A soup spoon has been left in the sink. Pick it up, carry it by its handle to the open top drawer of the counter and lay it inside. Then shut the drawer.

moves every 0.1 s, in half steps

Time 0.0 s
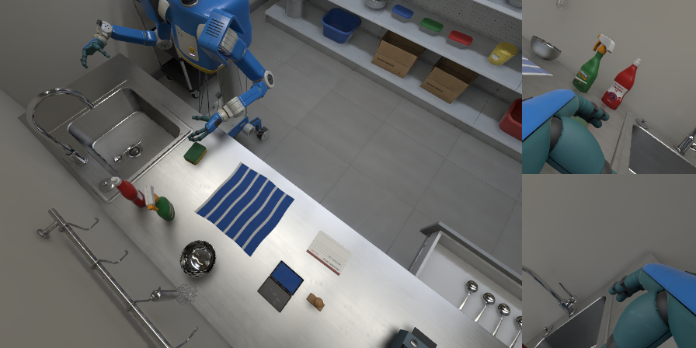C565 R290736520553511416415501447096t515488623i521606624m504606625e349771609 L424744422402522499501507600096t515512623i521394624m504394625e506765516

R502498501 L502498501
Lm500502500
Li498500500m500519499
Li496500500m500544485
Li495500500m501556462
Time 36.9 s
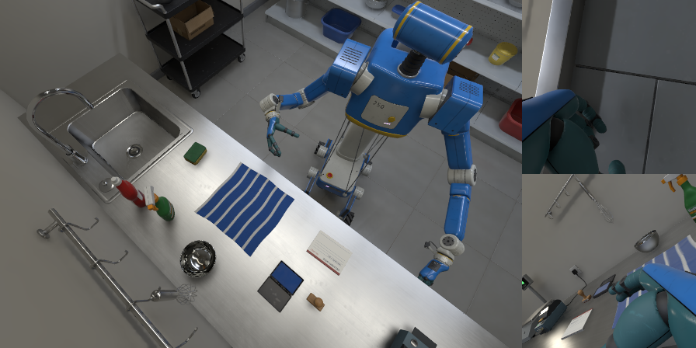C565 R531729391573511433432501426096t515488623i521606624m504606625e562770491 L674790255495567426585542532026t516480607i516424608m507456574e730756372

L562464577
L560464573i500501500
L554468567
L543474552
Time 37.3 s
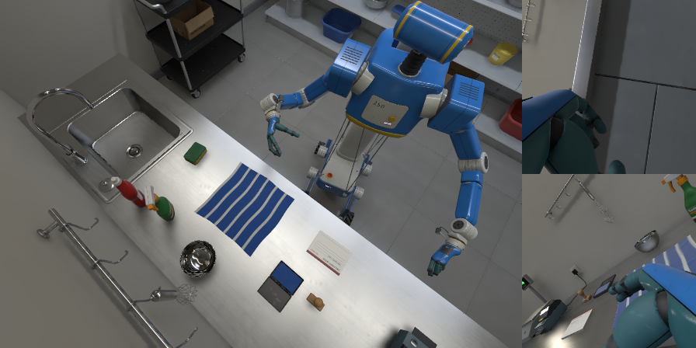C565 R531729391573511433432501426096t515488623i521606624m504606625e562770491 L686783269495567426585542532025t516481607i516425608m507456574e744753385

L529480536
L515488517
L506496506
hold
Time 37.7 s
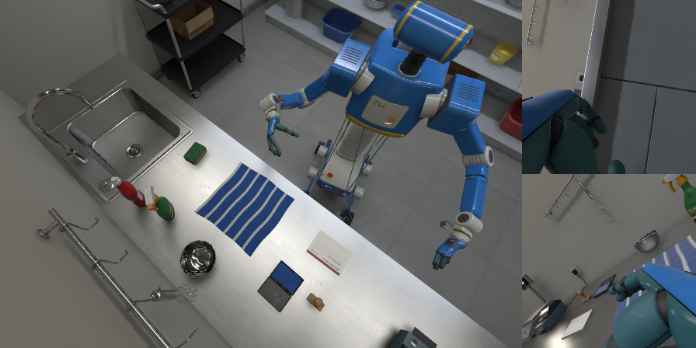C565 R531729391573511433432501426096t515488623i521606624m504606625e562770491 L690781274494567426585542532025t516480607i516425608m507456574e749752390

hold
L501496503
hold
hold
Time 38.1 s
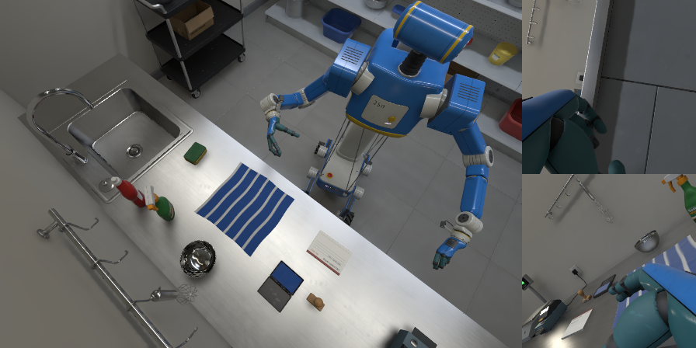C565 R531729391573511433432501426096t515488623i521606624m504606625e562770491 L690781274494567426585542532025t516480607i516425608m507456574e749752390

hold
hold
hold
hold
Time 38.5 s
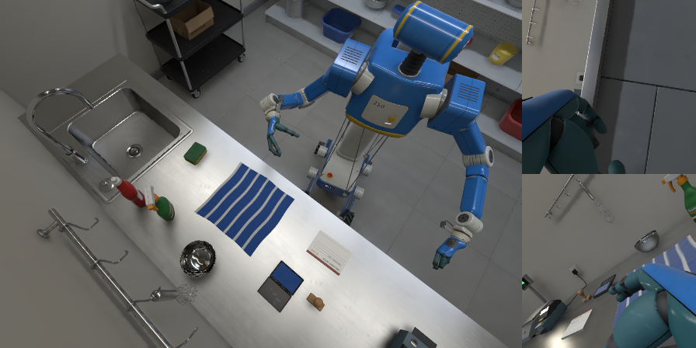C565 R531729391573511433432501426096t515488623i521606624m504606625e562770491 L690781274494567426585542532025t516480607i516425608m507456574e749752390

done
